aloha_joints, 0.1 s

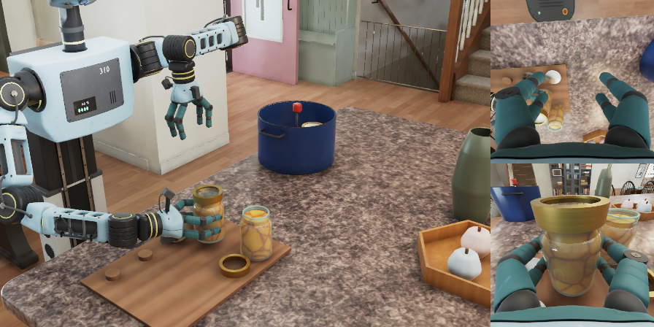R joints 21 19 -25 81 101 -51 12, 558 -15 92, 33 93 -15, 94 -34 0, 71, tips 18 -44 131, 19 43 131, -19 43 131, -19 -44 131. L joints 110 41 -91 120 -74 96 165, 381 117 249, 5 6 -100, 6 100 7, 77, tips 19 47 131, 19 -47 131, -19 -47 131, -19 47 131. Torso joints 794. Base. Camera 1426 -877 808, -59 69 -42, 76 64 -2
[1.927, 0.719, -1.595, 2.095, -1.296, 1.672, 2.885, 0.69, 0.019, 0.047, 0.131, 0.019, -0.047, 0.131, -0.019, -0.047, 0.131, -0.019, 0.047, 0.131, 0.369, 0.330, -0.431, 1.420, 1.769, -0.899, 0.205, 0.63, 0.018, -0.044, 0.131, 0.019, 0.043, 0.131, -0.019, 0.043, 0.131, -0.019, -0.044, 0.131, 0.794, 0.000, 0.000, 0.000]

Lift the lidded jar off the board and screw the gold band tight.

[1.882, 0.501, -1.580, 1.965, -1.282, 1.611, 2.813, 0.70, 0.019, 0.047, 0.131, 0.019, -0.047, 0.131, -0.019, -0.047, 0.131, -0.019, 0.047, 0.131, 0.270, 0.424, -0.447, 1.661, 1.750, -0.922, 0.309, 0.50, 0.018, -0.020, 0.127, 0.019, 0.005, 0.123, -0.019, 0.004, 0.122, -0.019, -0.006, 0.123, 0.795, 0.000, 0.000, 0.000]
